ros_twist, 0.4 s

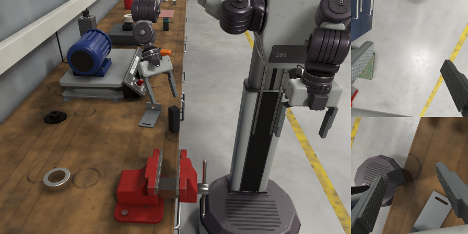R 185 -444 1004, 43 31 -85, 53 -85 -5, 75. L 439 -74 1066, 0 0 -100, 0 100 0, 104. Camera 1027 -371 1499, -83 -3 -56, -4 100 0

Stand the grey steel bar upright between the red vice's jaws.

right_twist: {linear: {x: -0.086, y: 0.000, z: -0.040}, angular: {x: 0.12, y: -0.32, z: 0.32}}
right_gripper: {position: 0.075}
left_twist: {linear: {x: 0.000, y: 0.000, z: 0.000}, angular: {x: 0.00, y: 0.00, z: 0.00}}
left_gripper: {position: 0.104}
